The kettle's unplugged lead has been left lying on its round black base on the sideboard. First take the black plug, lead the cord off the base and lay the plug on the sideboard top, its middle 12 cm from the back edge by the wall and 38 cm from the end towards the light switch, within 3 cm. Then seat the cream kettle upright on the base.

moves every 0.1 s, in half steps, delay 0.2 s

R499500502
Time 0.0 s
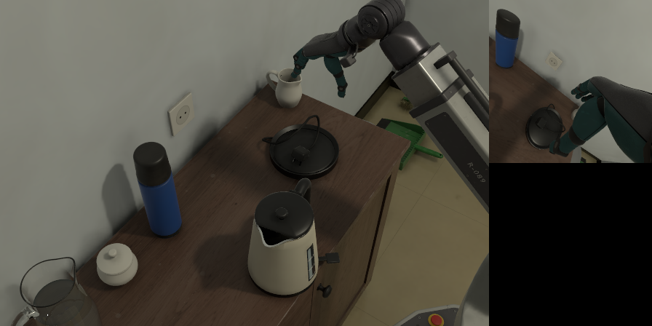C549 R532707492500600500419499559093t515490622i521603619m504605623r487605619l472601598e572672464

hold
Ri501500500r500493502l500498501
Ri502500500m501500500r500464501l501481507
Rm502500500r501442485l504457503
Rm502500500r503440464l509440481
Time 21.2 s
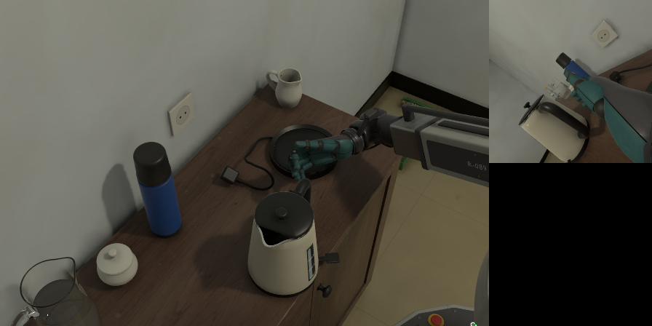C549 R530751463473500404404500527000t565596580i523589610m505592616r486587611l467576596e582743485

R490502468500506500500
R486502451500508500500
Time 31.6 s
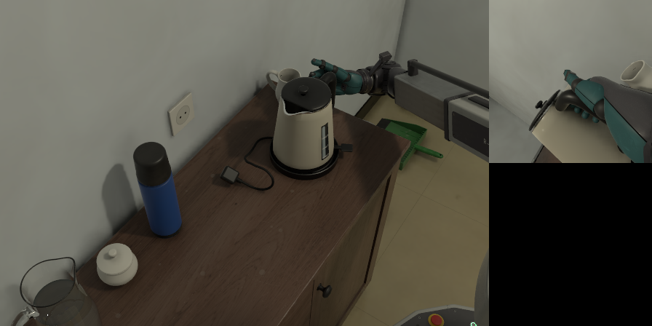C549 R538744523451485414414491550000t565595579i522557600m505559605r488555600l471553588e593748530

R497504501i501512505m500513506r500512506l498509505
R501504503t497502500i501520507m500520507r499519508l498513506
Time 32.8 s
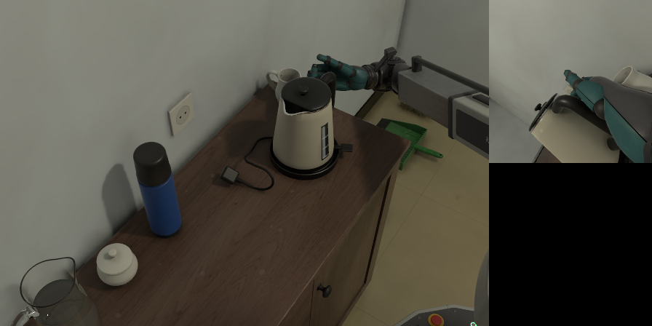C549 R543744529451484414414491550000t565596580i524588610m505593616r486587611l467577596e598748535

R532484558
R529472551
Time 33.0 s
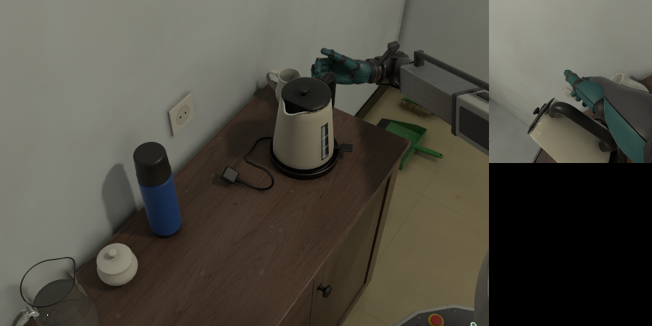C549 R545744533452484414414491550000t565596580i524588610m505593616r486587611l467577596e600748541

R522470540
R513478525
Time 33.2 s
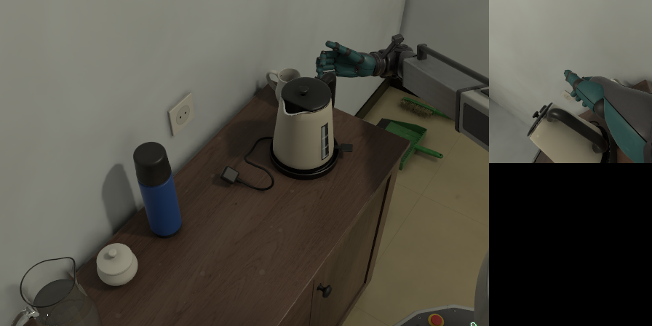C549 R550742541452484414414491550000t565596580i524588610m505593616r486587611l467577596e603748547

R504488512
hold
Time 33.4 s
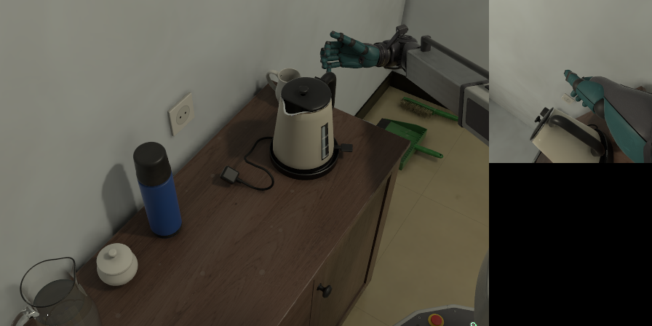C549 R553739546452484414414491550000t565596580i524588610m505593616r486587611l467577596e605745551

hold
hold
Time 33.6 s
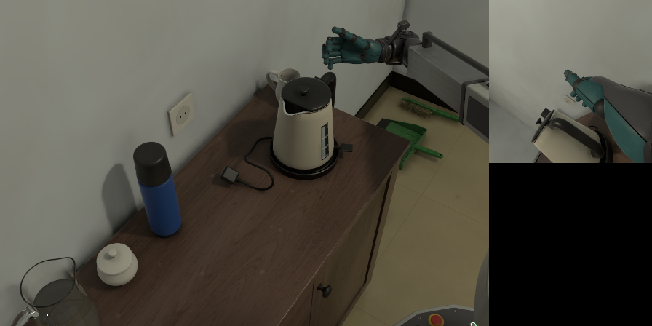C549 R553738547452484414414491550000t565596580i524588610m505593616r486587611l467577596e606743553

hold
hold
R497502501
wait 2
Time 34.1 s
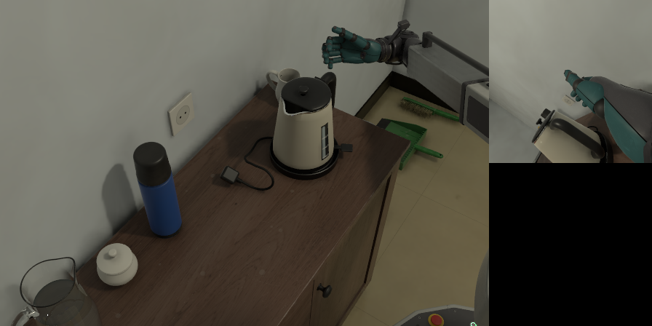C549 R553738547451484414414491550000t565596580i524588610m505593616r486587611l467577596e606744553

hold
hold
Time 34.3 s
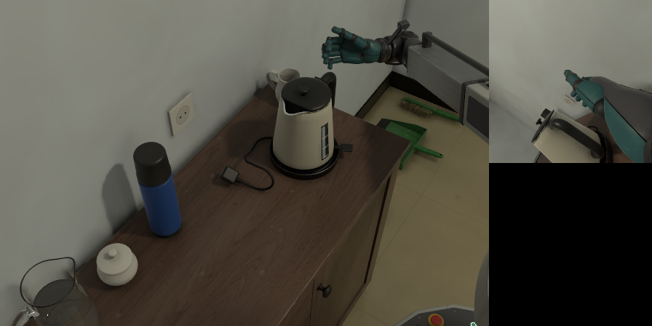C549 R553738547452484414414491550000t565596580i524588610m505593616r486587611l467577596e606744553

hold
hold
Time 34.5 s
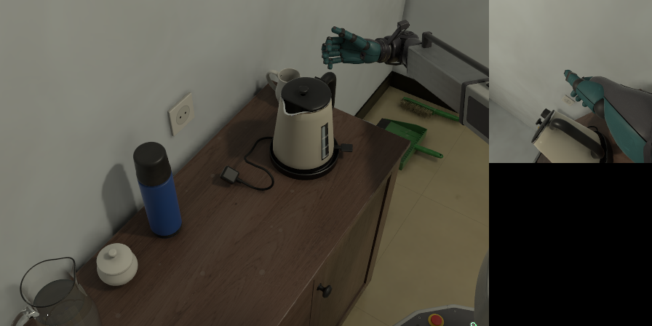C549 R553738547452484414414491550000t565596580i524588610m505593616r486587611l467577596e606744553

hold
hold
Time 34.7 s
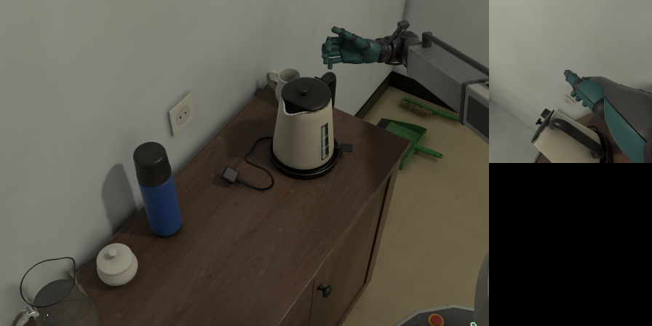C549 R553738547452484414414491550000t565596580i524588610m505593616r486587611l467577596e606744553

hold
hold
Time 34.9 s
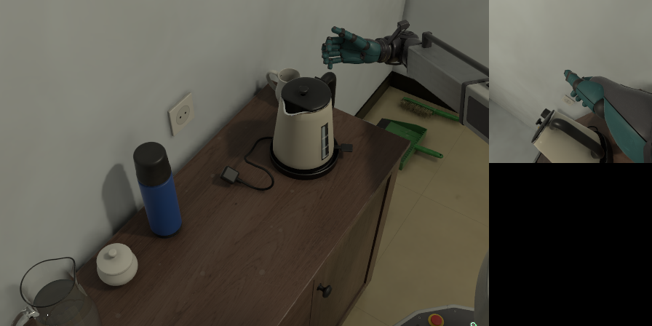C549 R553738547452484414414491550000t565596580i524588610m505593616r486587611l467577596e606744553

done
